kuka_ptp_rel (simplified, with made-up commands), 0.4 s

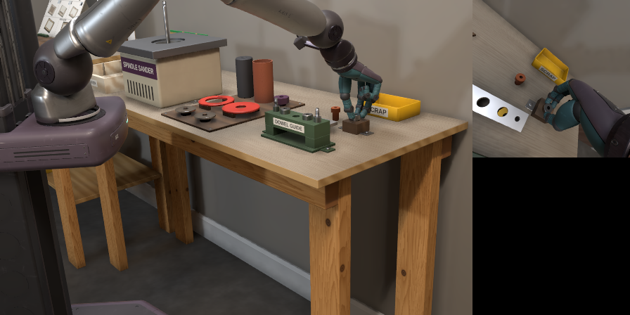R joints 26 56 49 80 -36 27 -12, 677 115 43, 0 0 -100, 80 60 0, 14, tips 15 33 123, 24 63 125, 7 60 125, -10 40 59, -21 40 53. Torso joints 559. Base. Camera 411 -1158 421, -1 94 -34, 100 -1 -6

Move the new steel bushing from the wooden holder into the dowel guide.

PTP_REL {A1 1.84, A2 -2.50, A3 3.33, A4 -0.14, A5 0.15, A6 3.74, A7 0.50}
GRIP(0.2)
SET_ring({ring_x -0.3, ring_y 0.4, ring_z -1.4})
SET_little({little_x -0.5, little_y 1.0, little_z -1.1})
